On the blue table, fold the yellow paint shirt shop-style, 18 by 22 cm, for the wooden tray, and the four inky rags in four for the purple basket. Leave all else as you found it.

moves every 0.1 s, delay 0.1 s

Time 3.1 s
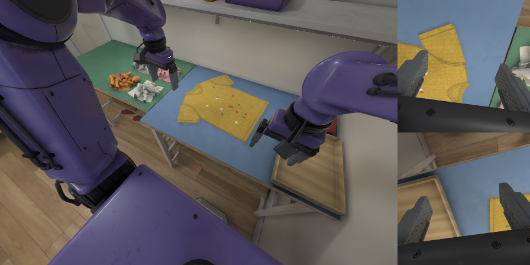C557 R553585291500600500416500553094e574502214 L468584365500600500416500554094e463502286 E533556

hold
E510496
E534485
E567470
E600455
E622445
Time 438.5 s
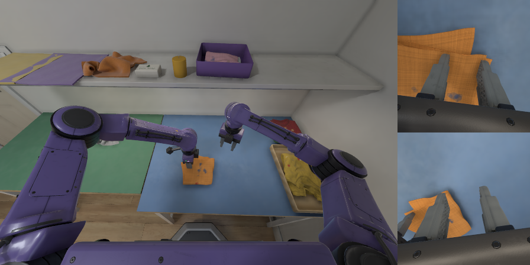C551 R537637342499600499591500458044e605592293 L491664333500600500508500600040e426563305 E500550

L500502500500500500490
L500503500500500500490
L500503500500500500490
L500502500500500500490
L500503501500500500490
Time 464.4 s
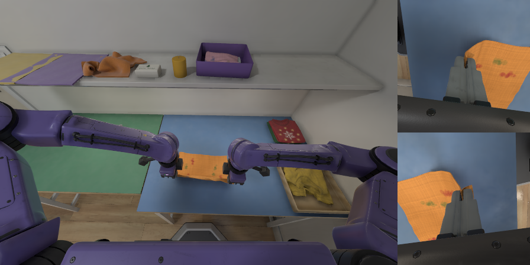C551 R536640301501600500492500400003e618576285 L476639306500600499508501600003e403546290 E500550

R499500505 L499500505
R499500511 L498501511
R498501518499501501500 L498502519500501500500
R498503524e495504505 L498503524
R499506526e495506505 L499506527
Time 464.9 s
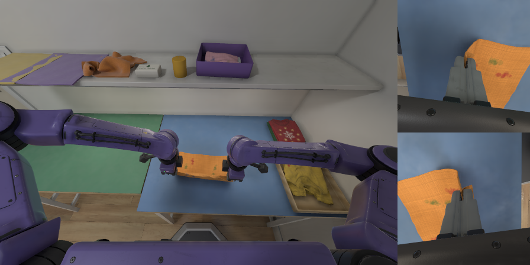C551 R536640306500600500491500400003e617576286 L475640311500600499509501600003e403547291 E500550

R501509526498500500500e495510505 L501509526499500500500
R502513525498500500500e494510505 L502514525498500501500
R503516523497500500500 L502516524497500501500
R502518523497500501500 L502518523
R502518522497500501500 L502517524500500500500
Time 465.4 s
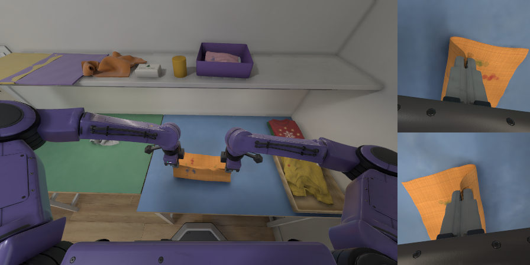C551 R536645316500600496491496400003e614580288 L476645321499600496509504600003e407552295 E500550

R502518521497500500500 L502516525
R502518520497500500500 L502515526503500499500e507514508
R502519520496500500500 L502514526e507515508
R503519520496500501500 L502515526503499499500e508515508
R502518520496500501500 L502515526e510514508
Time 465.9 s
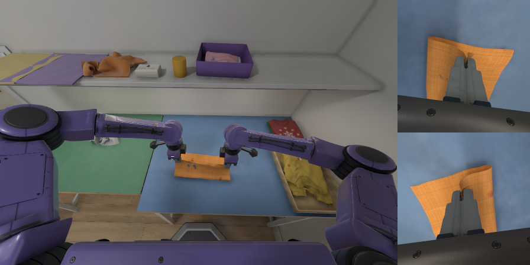C551 R537653324499600490491490401003e610584291 L477651332500600498509502600003e411557299 E500550

R502517520497500501500 L503516525502500500500e511514508
R502517521497500500500 L502518521
R502517520 L501520515
R502515517498500500500 L500519509
R502512512 L500516503
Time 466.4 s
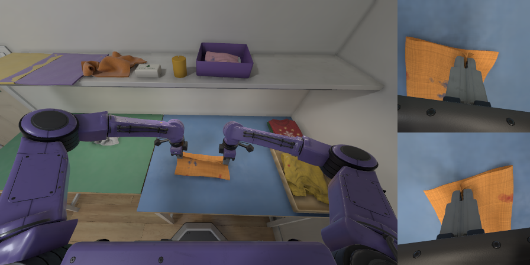C551 R537659332499599486491486401003e606587294 L477659339500600500509500600003e415563302 E500550

R501507507 L500510500
hold
L500502500
hold
hold
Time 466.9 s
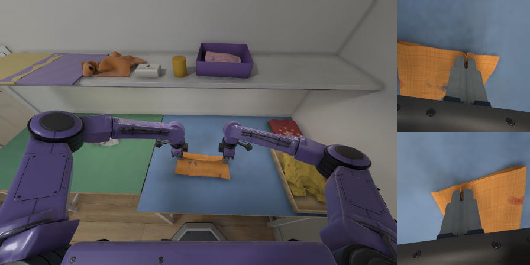C551 R538661334498599485491485401003e605588294 L477661340500600500509500600003e415564302 E500550

R500500500
R500500500500500500540 L500500500500500500540
R500500500500500500540 L500499500500500500540
R500500500500500500535 L500499500500500500523
hold
L500500500
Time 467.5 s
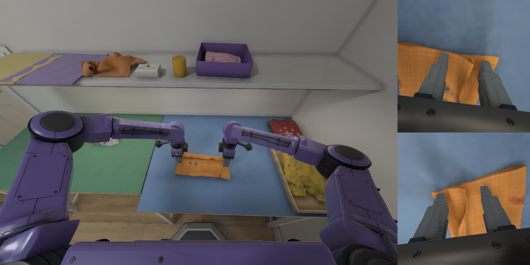C551 R538661334498599486491485401046e605588294 L477661340500600500509500600046e415564302 E500550

R500501501 L500500501
R500503504 L500500503
R501504508 L500499506
R501504513e495505502 L501499507
R501502517e493506503 L501499508
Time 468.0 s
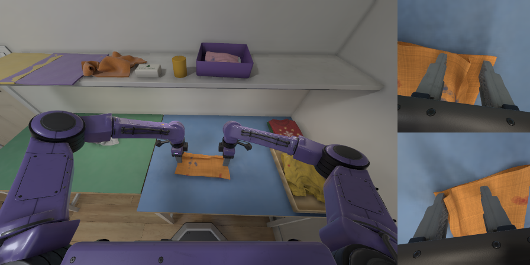C551 R538662336498599485491485401046e604589295 L477661341500600500509500600046e416564302 E500550

R501500520 L501498507
R502499521 L500496506
R502496521 L500492505
R502490521 L500488505
R501481517 L501481505e497494498
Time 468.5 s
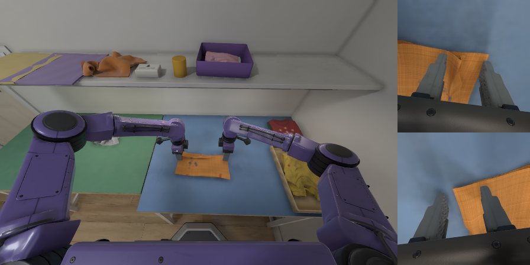C551 R539661344498599485491485402046e600589297 L478659343500600500509500600046e417563303 E500550

R501471513 L501475504
R501470507 L500476502
R501479503 L500483500
hold
hold
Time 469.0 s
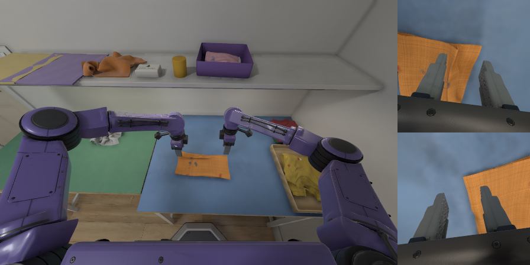C551 R539653348498599486491486401046e600584299 L478651345500600500509500600046e415560302 E500550

R500499501
hold
L501501501
L510507504
L519514508500499500500
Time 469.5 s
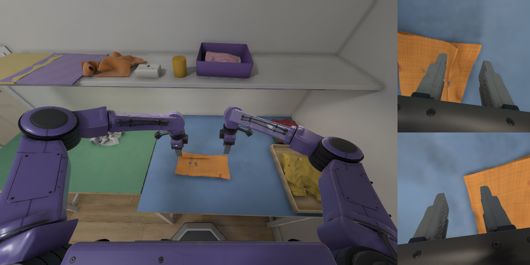C551 R539652348498599486491486401046e600584299 L479652345500600500509500600046e416561302 E500550

L524521511
L524524512
L518524510
L511521508
L506517505e508515503
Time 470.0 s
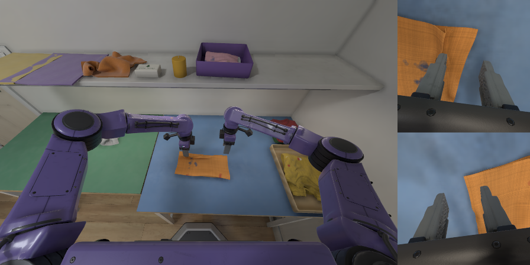C551 R539652348498599486491485401046e599584298 L486661349499600500508500600046e426567306 E500550

L503513503
L501508503
L500505503
L500502505
L500500508
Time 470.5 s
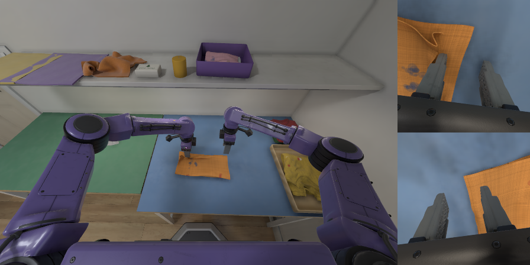C551 R539652348498599486491485401046e599584299 L487664350500600500508500600047e427570306 E500550

L499500510
L498500512
L498500513
L499499512
L499495509
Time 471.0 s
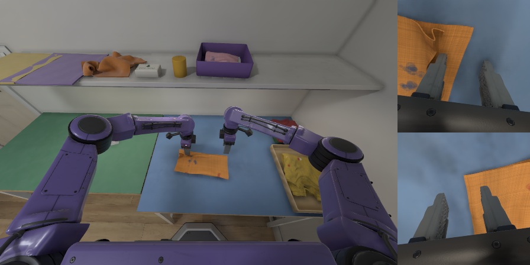C551 R539652348498599486491485401046e599584299 L487664355500600500508500600046e429571307 E500550

L499490507
L499481502
L499473497
L500469491e489483497
L501470488e489482496
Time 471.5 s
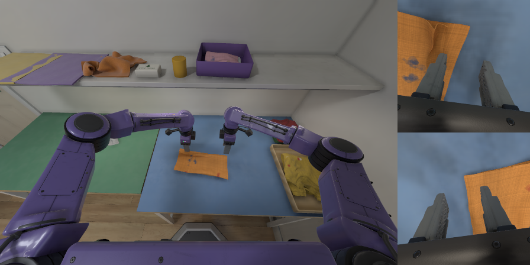C551 R539652348498599486491485401046e599584298 L486657355500600500508500600046e428567306 E500550

L501478490
hold
hold
hold
hold
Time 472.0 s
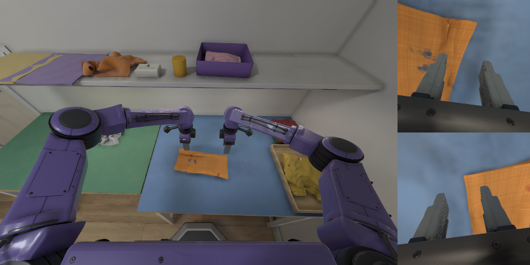C551 R539652348498599486491485401046e599584298 L487651353500600500508500600046e426563305 E500550

L499501496500501500476
L497503492
L495506487500502500500
L494509484501502499500
L493512483501503499500
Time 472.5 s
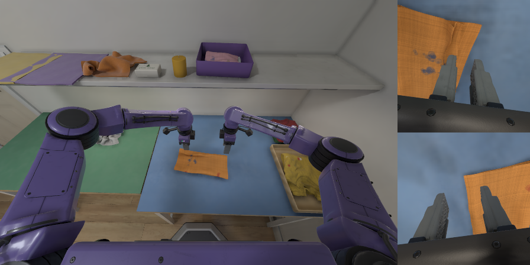C551 R539652348498599486491485401046e599584299 L485653350500600501510500600022e423563305 E500550

L494515484
L494518486
L495520489500501500500
L496518492
L498514495e499508501
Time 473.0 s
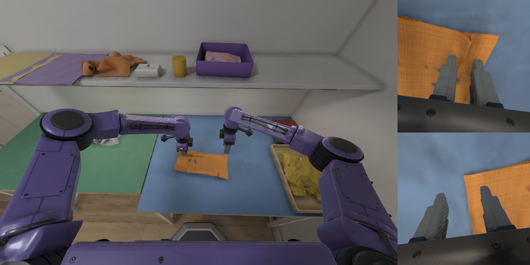C551 R539652348498599486491485401046e599584299 L483659345501600501512499599022e421564304 E500550

L499509497e499508501
hold
hold
hold
hold
L500501500
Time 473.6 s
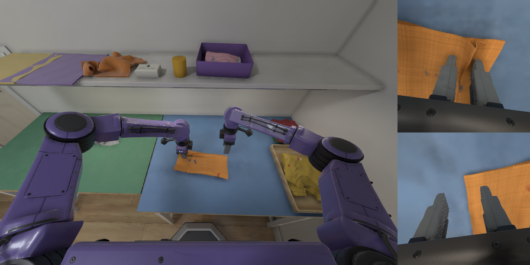C551 R539652348498599486491485401046e599584299 L483662344501600501512499599022e420566304 E500550

L500503499501500500500
L500506499
L500507499501500501500
L500507500
hold
hold
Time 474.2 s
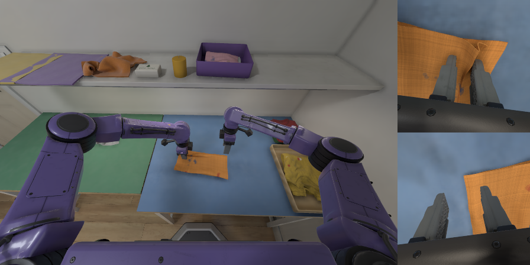C551 R539652348498599486491485401046e599584299 L483664344500600502512498599022e421567305 E500550

L500500500
hold
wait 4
L500500500500500500528
hold
hold
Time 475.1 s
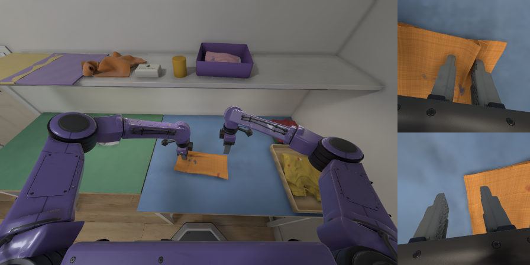C551 R539652348498599486491485401046e599584299 L483664344500600502512498599050e421567305 E500550

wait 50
L500500501
hold
L500499502
L500497502
L500492502
L500485501
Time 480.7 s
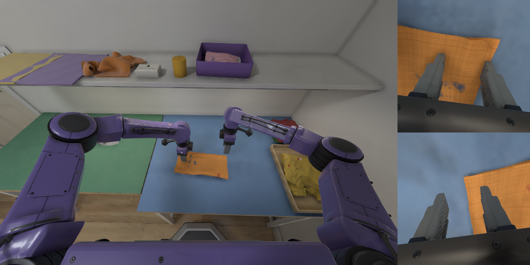C551 R539652348498599486491485401046e599584299 L483664344500600502512498599050e421567305 E500550

L500477499
L499469497
L500472497
L500481498
L500492499
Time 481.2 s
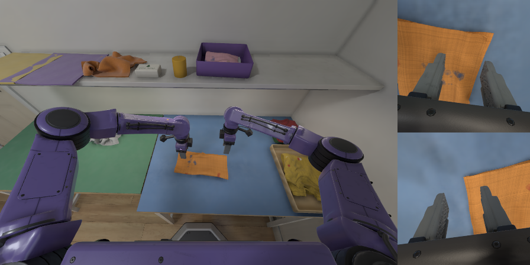C551 R539652348498599486491485401046e599584299 L483654344500600502512498599050e419560303 E500550

hold
hold
R500500500500499500509 L500500499500499500505
R499499500501496500500 L500498496500496500500
R498497501503492500500 L501497492500492500500e496497498
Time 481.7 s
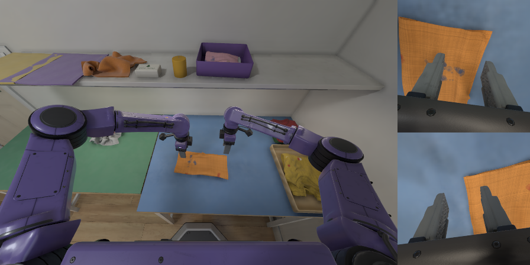C551 R539652348498599486492485401055e599584299 L483653344500600502511498599055e419560303 E500550

R495496502505487500500 L502495487499486499500
R493495503506483501500 L503494483499481499500
R491495503507480501500 L504493481499478500500
R490495503507478501500 L505494480499477500500
R489496503507478501500e500505499 L506495481499477500500
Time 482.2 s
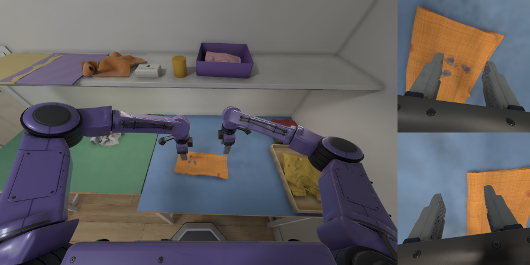C551 R537651349500600492512492401055e599584299 L484651338500600502489498599055e419556302 E500550

R488497503507478501500 L507497481498477500500
R486499502505477501500 L508498482499477500500e506490499
R484499502503477500500 L510499482499476500500
R482500501502477500500 L512500482500476500500
R480500501501477500500 L513500481500476500500
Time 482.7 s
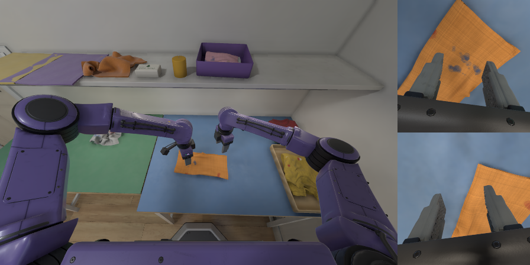C551 R530650350500600500545500411055e597586300 L488650330500600500454500589055e422551301 E500550

R479500501500476500500e486507505 L515500481500477499500
R478500500500476500500 L517500482500477499500
R477501500500476500500 L517501484499477500500
R477501500500477500500 L517501486499477500500e520492500
R479501499500477500500 L516501489500477500500e519493500
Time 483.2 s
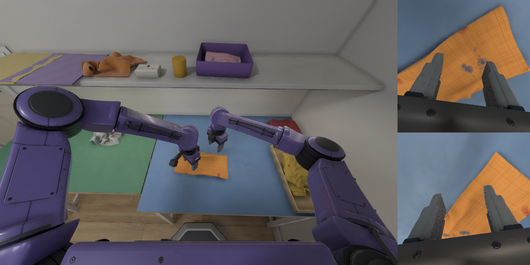C551 R522650350500600500572500431055e590588302 L494650323500600500428500570055e430546301 E500550

R480501498500477500500 L516501491500476500500e518494500
R481502497501477500500 L515502493500476500500
R481503496500477501500 L515503495500476500500
R482505495500476501500e488508502 L514505496500477500500
R483506494500476500500e490510500 L513506497500477500500
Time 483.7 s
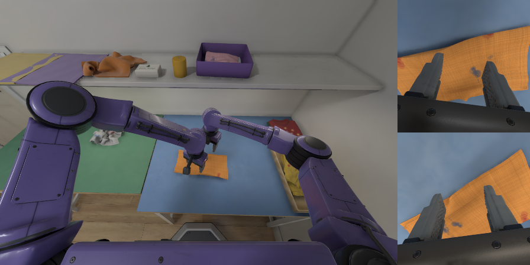C551 R514651349500600500590500457055e584590304 L500651320500600500409500542055e438544301 E500550

R484509492500476500500 L512509497500477499500
R486512492500478500500 L511511498500478499500
R489515493500482500500 L509515499500481500500
R492517495501487500500 L507517501500486500500
R495514497501492500500 L504514501
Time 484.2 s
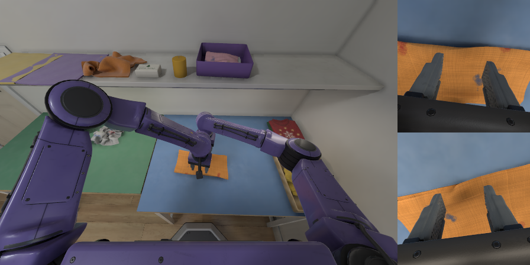C551 R509655346500600500599500483055e580594304 L504655320500600500401500517055e446544301 E500550

hold
hold
hold
R500500499
hold
R500501500 L500501500
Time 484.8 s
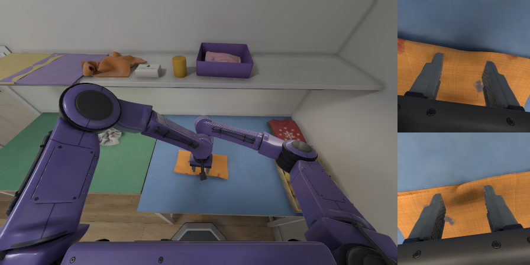C551 R508658346500600501599500488055e580595304 L505658320500600500401500512055e447545301 E500550

R500503500 L500503500
R500506500 L500506500e500505502
R500507500 L501507500e501505502
R500508500 L501507500e501506502
R499508500 L501507500e502505502
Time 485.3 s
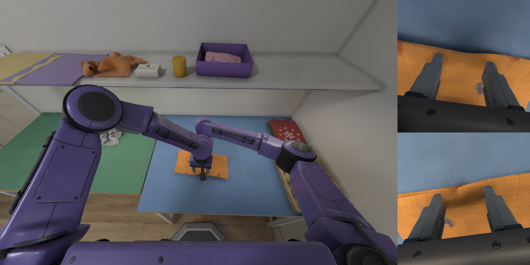C551 R508660346500600500599500488055e580595303 L505660320500600500401500512055e448547302 E500550

R499508500 L500508499e502505502
R499507500 L500508499e502505502
R499507500 L500508500
R499507500 L500508500
R500506500
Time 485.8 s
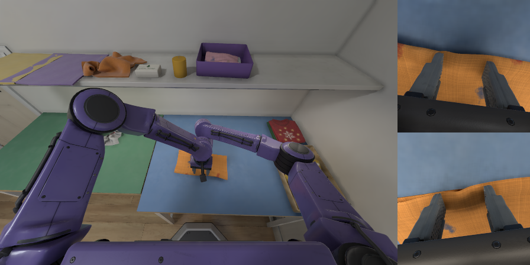C551 R508663346500600500599500488055e579597303 L505663320500600500401500512055e448549303 E500550

R500504500 L500504500
Re500505498
hold
hold
hold
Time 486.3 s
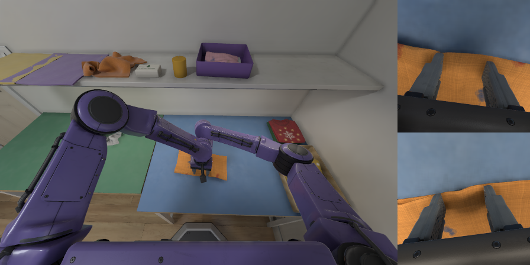C551 R508664346500600501599500488055e579598303 L505664320500600500401500512055e449550303 E500550

hold
R500501500500500500490 L500500500500500500490
R500502500500500500490 L500502500500500500490
R500503500499500500490 L500503500500500500490
R500504500499500500490 L500504500500500500490
R500504500500500500490 L499505500500500500490
